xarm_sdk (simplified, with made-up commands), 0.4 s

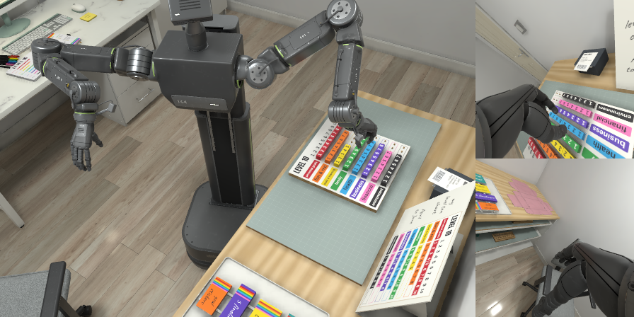R 420 -259 1124, 0 0 -100, 100 0 0, 81, tips 13 -10 103, 18 89 104, 3 90 105, -11 90 102, -24 88 86. L 168 563 1041, 0 0 -100, 63 -78 0, 13, tips 13 -21 104, 13 -58 105, 5 -36 63, -8 -34 55, -18 -33 50. Base. Camera 1197 443 2099, -64 -19 -75, -21 97 -8
right.set_servo_cartesian([420.0, -258.9, 1123.8, -179.9, 0.1, 90.0])
right.set_gripper_position(850)
right.move_thumb(12.6, -10.4, 103.3)
right.move_index(17.7, 89.0, 104.3)
right.move_middle(3.3, 89.6, 105.3)
right.move_ring(-10.5, 89.9, 102.2)
right.move_little(-23.7, 87.9, 85.8)
left.set_servo_cartesian([168.5, 563.1, 1040.8, 179.9, -0.2, 39.0])
left.set_gripper_position(139)
left.move_thumb(13.0, -21.0, 104.0)
left.move_index(12.9, -57.5, 105.3)
left.move_middle(5.5, -36.2, 62.5)
left.move_ring(-8.3, -33.9, 55.5)
left.move_little(-17.6, -33.0, 50.1)
base.move(0.0, 0.0, 0.0)

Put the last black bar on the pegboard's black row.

finish()
